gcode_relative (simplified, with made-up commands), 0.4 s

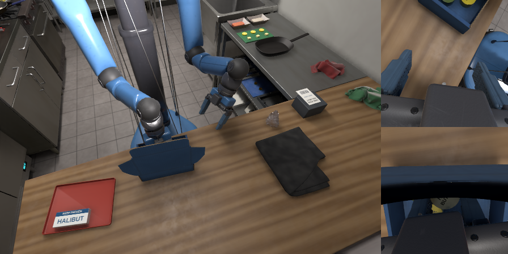R 547 -59 876, 33 1 -94, 3 -100 1, 42. L 473 171 931, 16 -49 -86, -95 -31 0, 94. Base. Camera 920 -63 1553, -57 18 -80, 34 94 -3

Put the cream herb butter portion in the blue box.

T1 G91 G1 X4.0 Y0.4 Z-37.7 A0.0 B0.0 C0.5 S40.3
